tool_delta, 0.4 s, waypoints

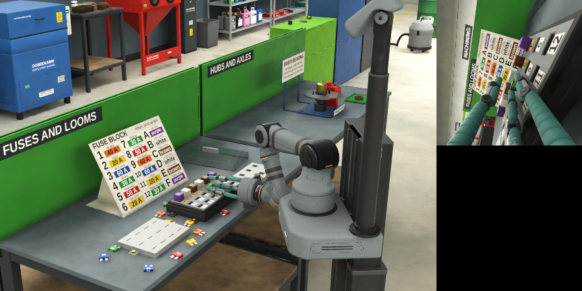R -25 983 2225, -86 4 51, 46 50 73, 34. Base. Camera 1875, 0 35 94, 100 0 0

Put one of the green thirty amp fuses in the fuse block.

R498501499499499500515 B500500500
